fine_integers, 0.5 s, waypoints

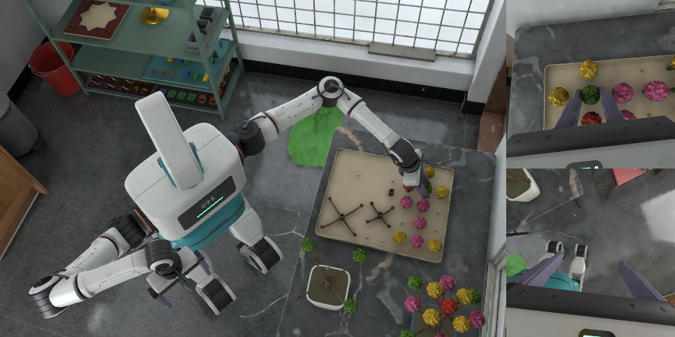R 300 -199 329, 0 0 -100, 0 -100 0, 128. L 477 646 44, 34 25 -91, 60 -80 0, 40. Base. Camera 865 -186 1671, -47 23 -85, 63 76 -14
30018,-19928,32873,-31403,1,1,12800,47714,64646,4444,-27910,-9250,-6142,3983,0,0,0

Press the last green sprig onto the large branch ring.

29999,-19953,32880,-31405,-2,18,12800,46559,61703,10444,-27909,-9276,-6267,2987,-65,5,-3
